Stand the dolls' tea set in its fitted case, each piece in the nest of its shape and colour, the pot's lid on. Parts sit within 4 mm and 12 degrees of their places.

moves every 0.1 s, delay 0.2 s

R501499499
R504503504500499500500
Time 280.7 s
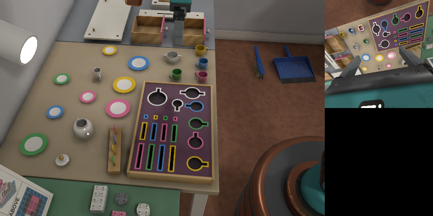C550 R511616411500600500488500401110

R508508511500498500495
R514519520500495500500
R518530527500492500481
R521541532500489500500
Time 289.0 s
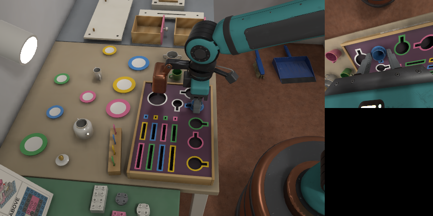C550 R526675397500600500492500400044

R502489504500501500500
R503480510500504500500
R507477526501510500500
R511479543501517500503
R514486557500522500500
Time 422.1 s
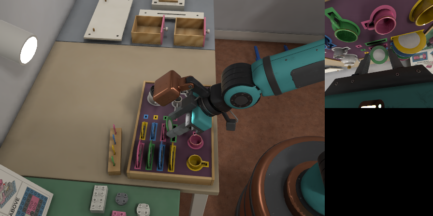C550 R505668372433574506491500400051

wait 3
R502503500
R503507500
R504510500
R505509500
R507506500
R508502499
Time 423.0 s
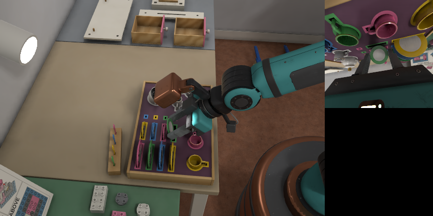C550 R506671372433574506491500400051

R509501499
R508501499500500498500
R506504499499500492500
R504506500498500484500
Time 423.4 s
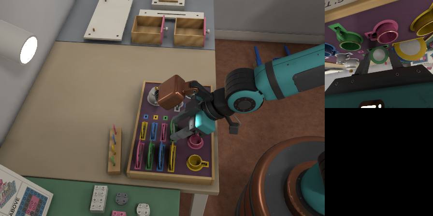C550 R508672372433574506491500400051

R501507500497500474500
R500505500497500466500
R500504500496500462500
R501503500496500462500
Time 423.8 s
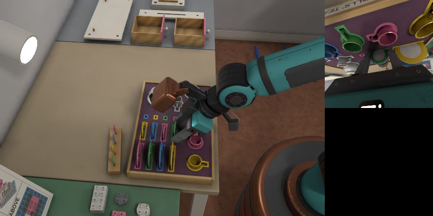C550 R509674372448585505491500400051

R501502500497500472500
hold
hold
hold
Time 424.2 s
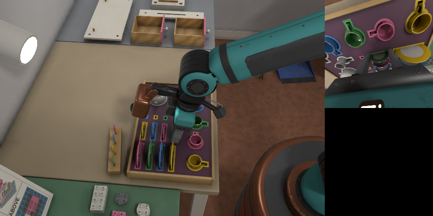C550 R509675372485599501491500400051

hold
hold
R500500500500500500510
R500500500500500500507
hold
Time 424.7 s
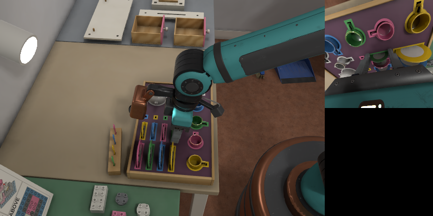C550 R509675372486599501491500400055

hold
R500491500500501500500
R499479500500503500500
R492471498500511499497
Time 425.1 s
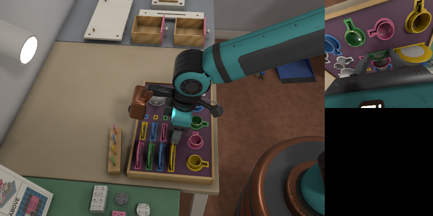C550 R509675372486599501491500400058

R481469496500524498500
R469474494499535497484
R459480493499542496500
R455486492498545496484
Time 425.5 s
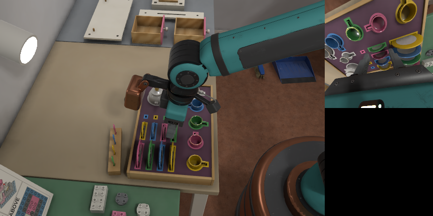C550 R505667371488599503475500403044

R452489492498546496500
R452493491497546497495
R451496491497546497500
R452499492496545498500
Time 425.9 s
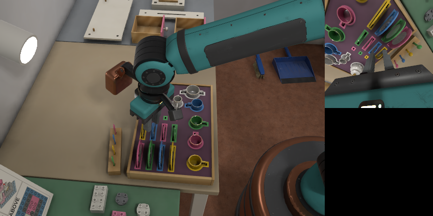C550 R491662369495600505432500427018

R454501492496544498500
R459505493496540499500
R466508494497532499500
R476509496498522500500
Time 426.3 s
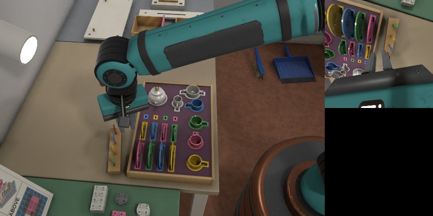C550 R475662366499600502405500469018

R487506497499512500500
hold
hold
R500499500
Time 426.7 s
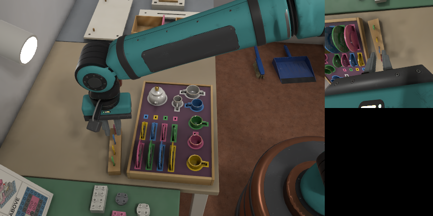C550 R467665364500600500400500493018

hold
R500501501
R501508501
R501517501
R501519501
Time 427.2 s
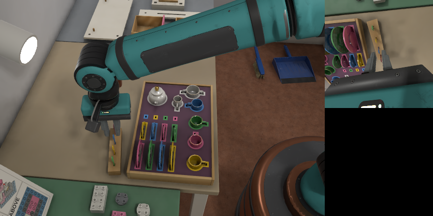C550 R467666364500600500400500494018

R501517501
R501510500
hold
hold
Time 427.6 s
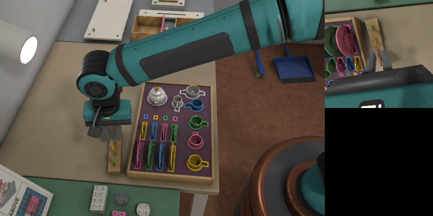C550 R467672365500600500400500494018

hold
R501499500500499500482
hold
hold
hold
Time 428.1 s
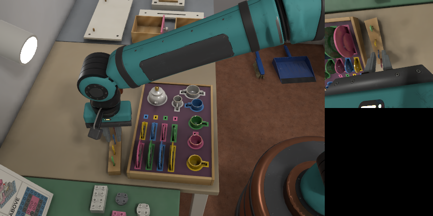C550 R467672364500600500400500493014

R500492500
R501482501
R504470504498501502500
R512461511495502506500
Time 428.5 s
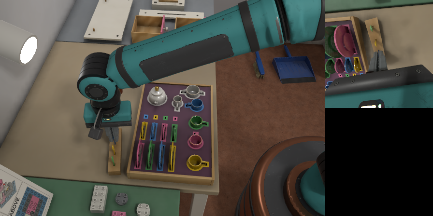C550 R467672364500600500400500493002

R522461521492504509500
R531467531490505513500
R537478537489506514500
R541488541489507515500
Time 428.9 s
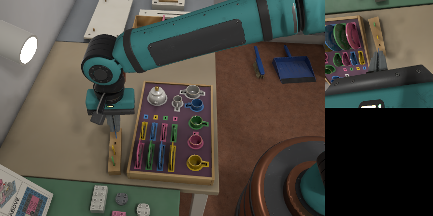C550 R470662367495600496400495495002

R541498541489508515500
R539508539489508515500
R532516531491507513500
R522522521494505509500
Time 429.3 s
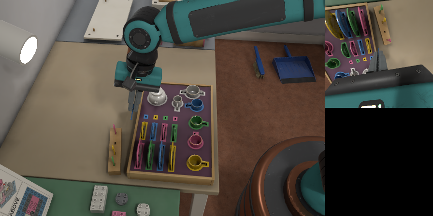C550 R483657381477596482403477505002

R513520511497503505500
R506513505
R503505501500501501500
hold
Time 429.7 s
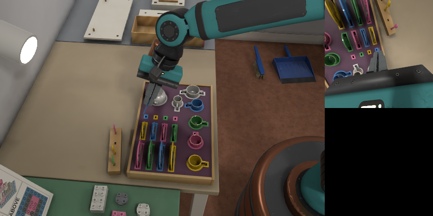C550 R490664388466591477406468512002

hold
hold
R501503500
R501506500
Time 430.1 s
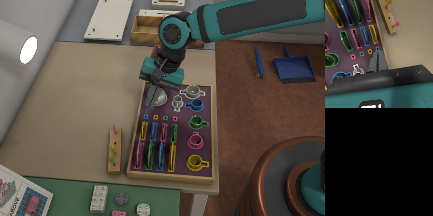C550 R490664388466591477406468513002

R501507500
R501504501
R502502502
R504500503
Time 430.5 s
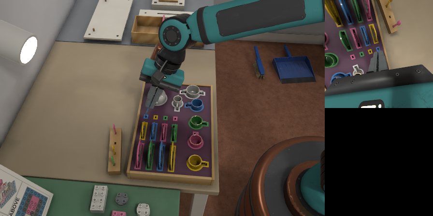C550 R490666389466591477406468513002

R505500503
R505500503502500499500
R502499501506500492500
R498499497511500485500
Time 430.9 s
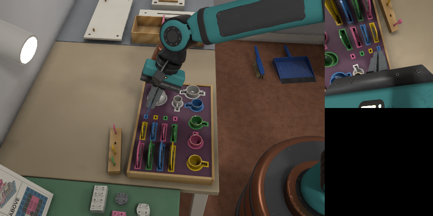C550 R491667389465591477406468513002

R493500494515500476500
R490502492517500473500
R492502494513500479500
R495501496508500488500
